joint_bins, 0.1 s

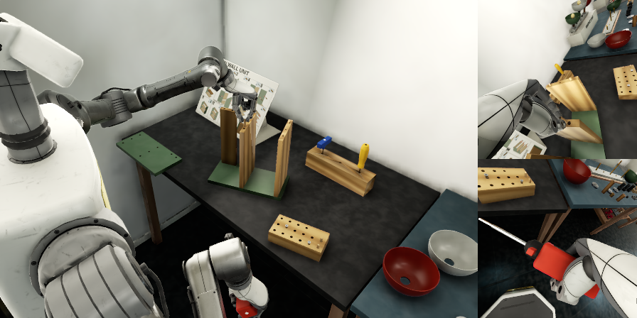R joints 15 27 -63 127 11 -110 107, 372 -85 827, -30 25 -92, 76 -52 -39, 0, tips 17 41 129, 24 57 131, 6 49 130, -11 56 129. L joints 30 55 -15 106 59 -77 11, 667 391 1063, -1 0 -100, -93 36 0, 0, tips 17 -40 134, 17 -60 135, 7 -47 74, -10 -45 66. Torso joints 822. Base. Camera 96 -550 1736, 40 68 -61, 87 -50 0

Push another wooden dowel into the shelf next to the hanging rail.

128 128 128 128 128 128 128 0 128 128 128 128 128 128 128 128 128 128 128 128 127 128 128 129 128 128 128 1 128 128 128 128 128 128 128 128 128 128 128 128 128 128 128 128
